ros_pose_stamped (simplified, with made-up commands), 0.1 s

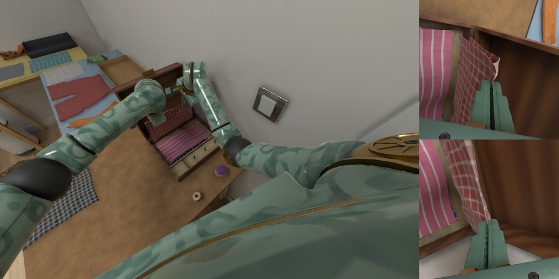R 629 -159 179, 49 13 -86, 83 23 50, 2. L 584 0 182, 50 14 -86, 83 22 51, 2. Base. Camera 113 -32 618, 51 -25 -82, -45 -89 0
right_pose: {position: {x: 0.6289, y: -0.1594, z: 0.1792}, orientation: {x: 0.584, y: 0.769, z: 0.207, w: 0.159}}
right_gripper: {position: 0.0017}
left_pose: {position: {x: 0.5837, y: 0.0005, z: 0.1815}, orientation: {x: 0.588, y: 0.764, z: 0.212, w: 0.161}}
left_gripper: {position: 0.0017}
base: {forward: 0.0000, left: 0.0000, turn_left: 0.000}

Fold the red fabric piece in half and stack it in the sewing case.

right_pose: {position: {x: 0.6306, y: -0.1607, z: 0.1693}, orientation: {x: 0.581, y: 0.770, z: 0.208, w: 0.161}}
right_gripper: {position: 0.0000}
left_pose: {position: {x: 0.5853, y: -0.0007, z: 0.1715}, orientation: {x: 0.588, y: 0.763, z: 0.213, w: 0.162}}
left_gripper: {position: 0.0000}
